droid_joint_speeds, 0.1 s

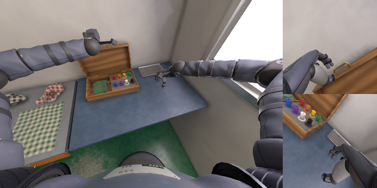R joints 96 37 -117 91 69 -36 43, 623 -139 94, 0 0 -100, 90 44 0, 57, tips 15 11 124, 24 83 125, 6 83 125, -10 41 66, -21 39 59. L joints 99 43 -101 94 15 -67 91, 739 268 328, 65 22 -73, -70 -23 -68, 23, tips 15 -28 125, 24 -66 125, 6 -66 125, -10 -40 66, -22 -39 60. Torso joints 687. Base. Head 0 52. Camera 126 0 591, 62 0 -78, 0 -100 0

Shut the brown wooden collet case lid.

[-0.02, -0.01, 0.00, -0.01, -0.04, 0.01, 0.03, 0.41, 0.000, 0.000, 0.000, 0.000, 0.000, 0.000, 0.000, 0.000, 0.000, 0.000, 0.000, 0.000, 0.000, 0.000, 0.000, 0.08, -0.15, -0.19, -0.30, -0.10, 0.21, 0.20, 0.76, 0.000, 0.000, 0.000, 0.000, 0.000, 0.000, 0.000, 0.000, 0.000, 0.000, 0.000, 0.000, 0.000, 0.000, 0.000, 0.014, 0.000, 0.000, 0.00, 0.00, 0.00]
